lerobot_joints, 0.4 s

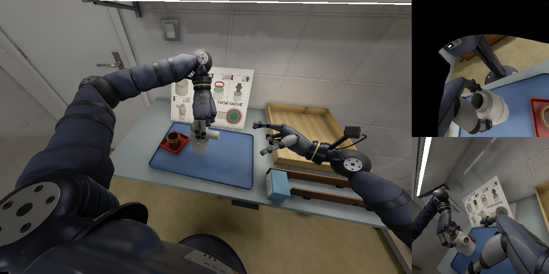R joints 49 43 -55 111 -74 32 -139, 471 20 203, -39 89 -24, 91 41 1, 96, tips 15 -12 123, 24 106 124, 6 106 125, -10 40 66, -21 40 60. L joints 91 50 -83 93 128 -105 -97, 439 229 177, 0 1 -100, 84 54 0, 63, tips 15 -8 125, 23 -87 125, 6 -85 125, -10 -43 56, -22 -42 51. Torso joints 624. Camera 120 37 535, 60 31 -74, 46 -89 0
{"right_j1.pos": 49.2, "right_j2.pos": 43.3, "right_j3.pos": -54.8, "right_j4.pos": 111.1, "right_j5.pos": -74.4, "right_j6.pos": 31.7, "right_j7.pos": -139.4, "right_grip.pos": 100, "right_thumb_x.pos": 15.3, "right_thumb_y.pos": -12.3, "right_thumb_z.pos": 123.0, "right_index_x.pos": 23.9, "right_index_y.pos": 105.6, "right_index_z.pos": 124.0, "right_middle_x.pos": 6.1, "right_middle_y.pos": 105.9, "right_middle_z.pos": 125.0, "right_ring_x.pos": -9.8, "right_ring_y.pos": 40.0, "right_ring_z.pos": 66.4, "right_little_x.pos": -21.1, "right_little_y.pos": 39.5, "right_little_z.pos": 59.6, "left_j1.pos": 91.0, "left_j2.pos": 50.1, "left_j3.pos": -83.1, "left_j4.pos": 92.9, "left_j5.pos": 127.9, "left_j6.pos": -105.1, "left_j7.pos": -96.8, "left_grip.pos": 66, "left_thumb_x.pos": 14.7, "left_thumb_y.pos": -8.1, "left_thumb_z.pos": 124.6, "left_index_x.pos": 23.5, "left_index_y.pos": -87.0, "left_index_z.pos": 125.1, "left_middle_x.pos": 5.6, "left_middle_y.pos": -85.2, "left_middle_z.pos": 125.1, "left_ring_x.pos": -9.8, "left_ring_y.pos": -43.0, "left_ring_z.pos": 55.6, "left_little_x.pos": -21.9, "left_little_y.pos": -41.6, "left_little_z.pos": 50.7, "t1.pos": 624.1}

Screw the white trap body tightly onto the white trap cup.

{"right_j1.pos": 48.9, "right_j2.pos": 43.3, "right_j3.pos": -54.8, "right_j4.pos": 111.0, "right_j5.pos": -74.3, "right_j6.pos": 31.7, "right_j7.pos": -139.8, "right_grip.pos": 100, "right_thumb_x.pos": 15.6, "right_thumb_y.pos": -12.8, "right_thumb_z.pos": 123.0, "right_index_x.pos": 23.8, "right_index_y.pos": 105.6, "right_index_z.pos": 124.1, "right_middle_x.pos": 6.1, "right_middle_y.pos": 106.1, "right_middle_z.pos": 125.0, "right_ring_x.pos": -9.8, "right_ring_y.pos": 39.9, "right_ring_z.pos": 66.3, "right_little_x.pos": -21.7, "right_little_y.pos": 39.6, "right_little_z.pos": 59.1, "left_j1.pos": 86.2, "left_j2.pos": 50.7, "left_j3.pos": -86.0, "left_j4.pos": 93.7, "left_j5.pos": 123.5, "left_j6.pos": -100.1, "left_j7.pos": -100.7, "left_grip.pos": 50, "left_thumb_x.pos": 16.5, "left_thumb_y.pos": -41.2, "left_thumb_z.pos": 118.7, "left_index_x.pos": 21.8, "left_index_y.pos": -68.2, "left_index_z.pos": 123.2, "left_middle_x.pos": 5.7, "left_middle_y.pos": -69.8, "left_middle_z.pos": 122.1, "left_ring_x.pos": -9.9, "left_ring_y.pos": -43.2, "left_ring_z.pos": 55.3, "left_little_x.pos": -21.3, "left_little_y.pos": -41.5, "left_little_z.pos": 51.5, "t1.pos": 625.8}
